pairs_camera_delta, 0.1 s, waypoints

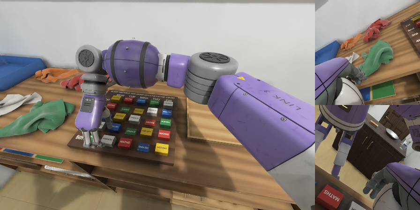R -173 95 372, -1 71 71, -18 70 -70, 50, tips 15 14 124, 24 79 126, 6 79 125, -10 41 62. L -499 143 164, 0 72 70, 18 69 -71, 96, tips 15 12 123, 21 -106 124, 4 -106 125, -13 -107 122. Base. Head -10 44. Camera 1209, 0 -72 -70

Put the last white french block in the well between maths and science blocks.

R: position x=+8 y=-3 z=-4 rotation rx=-0.2 ry=+0.8 rz=-0.4 grip=+1 thumb thumb_x=+0 thumb_y=+0 thumb_z=+0 index index_x=+0 index_y=+0 index_z=+0 middle middle_x=+0 middle_y=+0 middle_z=+0 ring ring_x=+0 ring_y=+0 ring_z=+2 | L: position x=+0 y=+0 z=+1 rotation rx=+0.1 ry=+0.0 rz=+0.1 index index_x=+0 index_y=+0 index_z=+0 | base forward=+0 left=+0 turn_left=+0.0 | head pan=+0.2 tilt=+0.0
